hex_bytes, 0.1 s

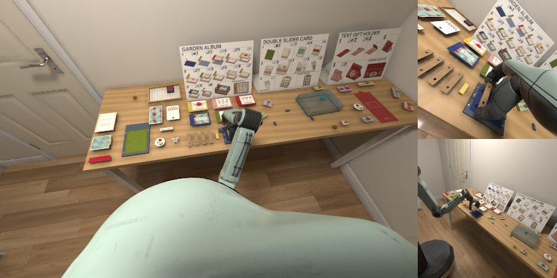R 100 659 478, 0 100 2, -19 -2 98, 77, tips 20 8 148, 31 103 150, 8 105 150, -14 52 67. Base. Head -19 58. Camera 720, 0 84 54, 100 0 0

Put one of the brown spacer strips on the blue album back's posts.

80380581880080080075A800800800800800800800800800800800800800800800800800
